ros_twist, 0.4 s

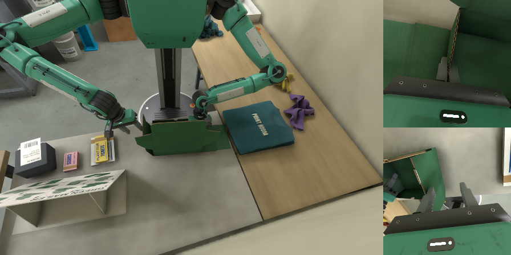R 519 -188 134, 0 33 -94, -1 -94 -33, 55. L 525 122 20, 48 0 -87, -1 -100 0, 2. Base. Camera 957 -41 863, -50 13 -85, 13 99 8

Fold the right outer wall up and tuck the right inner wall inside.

right_twist: {linear: {x: 0.001, y: 0.075, z: 0.017}, angular: {x: -0.30, y: 0.00, z: 0.00}}
right_gripper: {position: 0.065}
left_twist: {linear: {x: 0.001, y: 0.002, z: -0.001}, angular: {x: 0.02, y: 0.00, z: 0.00}}
left_gripper: {position: 0.000}
cmd_vel: {linear: {x: 0.000, y: 0.000}, angular: {z: 0.000}}
